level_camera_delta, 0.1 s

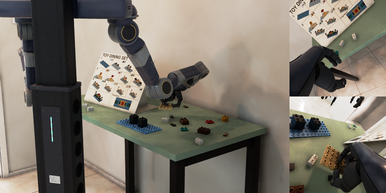R 118 592 2137, -15 99 4, -96 -16 24, 11, tips 17 28 107, 18 64 108, 6 45 63, -10 42 56, -22 41 51. L -486 526 2258, 0 100 0, -78 0 -63, 41, tips 15 -18 124, 24 -75 126, 7 -75 126, -10 -40 66, -21 -39 60. Base. Camera 1413, 0 24 97, 100 1 0

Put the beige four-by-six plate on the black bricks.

R476498482500482500489t500503498i501495498m500500500r500500501l500500500 L500500500500500500501t500500500i499500500m500500500r500500500l500500500 B500500500
